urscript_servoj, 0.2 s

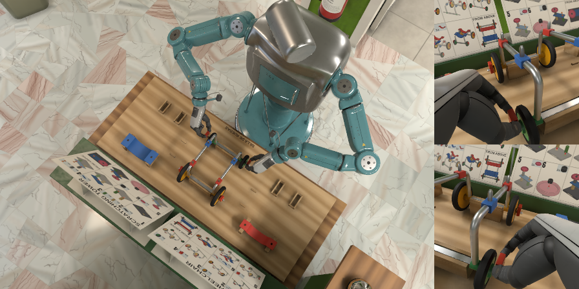R joints 50 51 -44 130 43 -68 76, 495 -132 93, 1 52 -86, 100 -5 -2, 7, tips 15 33 124, 16 64 125, 7 45 63. L joints 76 54 -76 128 41 -55 92, 497 95 92, 0 -54 -84, -100 0 0, 7, tips 15 -31 123, 15 -62 125, 7 -45 62. Torso joints 210. Base. Camera 989 269 1808, -26 -18 -95, -59 81 1
servoj([0.8683, 0.8978, -0.7756, 2.2646, 0.7588, -1.1842, 1.3325]) # right
rq_move(238) # right
set_thumb([0.015, 0.033, 0.124]) # right
set_index([0.016, 0.064, 0.125]) # right
set_middle([0.007, 0.045, 0.063]) # right
servoj([1.3217, 0.9458, -1.3315, 2.2330, 0.7202, -0.9659, 1.6012]) # left
rq_move(235) # left
set_thumb([0.015, -0.031, 0.123]) # left
set_index([0.015, -0.062, 0.125]) # left
set_middle([0.007, -0.045, 0.062]) # left
set_torso([0.210])
set_base([0.000, 0.000, 0.0000])

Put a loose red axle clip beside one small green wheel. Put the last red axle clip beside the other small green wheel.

servoj([0.8701, 0.8762, -0.7966, 2.2659, 0.7087, -1.2201, 1.3457]) # right
rq_move(255) # right
set_thumb([0.017, 0.051, 0.117]) # right
set_index([0.019, 0.045, 0.118]) # right
servoj([1.2975, 0.9415, -1.3359, 2.2276, 0.6813, -0.9514, 1.6098]) # left
rq_move(255) # left
set_thumb([0.017, -0.050, 0.117]) # left
set_index([0.018, -0.044, 0.118]) # left
